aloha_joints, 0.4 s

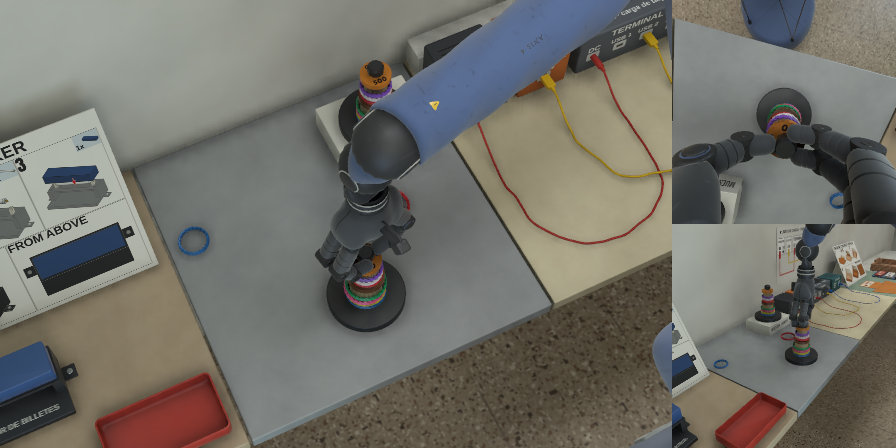R joints 120 17 -108 115 -70 22 100, 631 44 141, 0 1 -100, 5 100 1, 14, tips 0 -21 158, 15 13 159, -15 19 160. Torso joints 599. Base. Camera 46 493 1584, 40 -27 -88, -61 -79 -3
[2.090, 0.305, -1.888, 2.008, -1.214, 0.376, 1.742, 0.09, 0.000, -0.021, 0.158, 0.015, 0.013, 0.159, -0.015, 0.019, 0.160, 0.599, 0.000, 0.000, 0.000]

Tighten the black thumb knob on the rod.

[2.073, 0.310, -1.868, 2.006, -1.236, 0.368, 1.932, 0.00, 0.000, -0.009, 0.152, 0.015, 0.008, 0.156, -0.015, 0.005, 0.153, 0.599, 0.000, 0.000, 0.000]
